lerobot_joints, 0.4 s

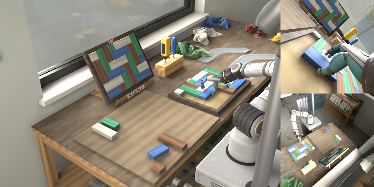R joints 109 62 66 102 -14 20 -60, 422 -347 37, 26 0 -96, 96 -1 26, 51, tips 13 7 104, 18 70 105, 3 70 105. Torso joints 482. Base. Camera -294 1040 959, 55 -65 -52, -78 -63 -3
{"j1.pos": 109.1, "j2.pos": 61.8, "j3.pos": 66.3, "j4.pos": 101.6, "j5.pos": -14.1, "j6.pos": 19.9, "j7.pos": -60.0, "grip.pos": 63, "thumb_x.pos": 12.5, "thumb_y.pos": 7.1, "thumb_z.pos": 104.4, "index_x.pos": 18.1, "index_y.pos": 70.2, "index_z.pos": 105.2, "middle_x.pos": 3.2, "middle_y.pos": 70.4, "middle_z.pos": 105.1, "t1.pos": 481.5, "forward.pos": 0.0, "left.pos": 0.0, "turn_left.pos": 0.0}

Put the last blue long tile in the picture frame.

{"j1.pos": 105.8, "j2.pos": 49.6, "j3.pos": 65.2, "j4.pos": 105.4, "j5.pos": -10.2, "j6.pos": 17.2, "j7.pos": -49.4, "grip.pos": 60, "thumb_x.pos": 12.5, "thumb_y.pos": 9.1, "thumb_z.pos": 104.4, "index_x.pos": 18.1, "index_y.pos": 69.2, "index_z.pos": 105.2, "middle_x.pos": 3.2, "middle_y.pos": 71.0, "middle_z.pos": 105.1, "t1.pos": 481.6, "forward.pos": 0.0, "left.pos": 0.1, "turn_left.pos": 0.0}
